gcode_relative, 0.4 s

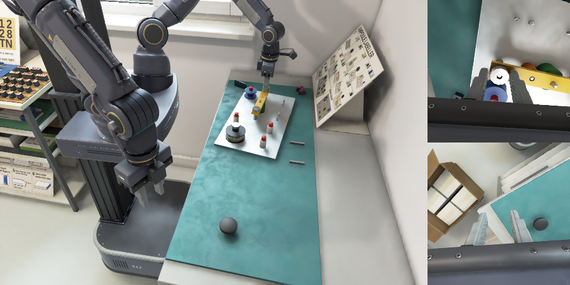R 255 -436 190, 0 0 -100, 48 88 0, 35. L 500 271 79, -1 0 -100, -6 -100 0, 34. Base. Camera 461 -833 714, -12 74 -66, 99 16 0

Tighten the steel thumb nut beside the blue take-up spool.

T2 G91 G1 X0.6 Y-1.9 Z0.6 A0.1 B-0.4 C47.2 S34.2
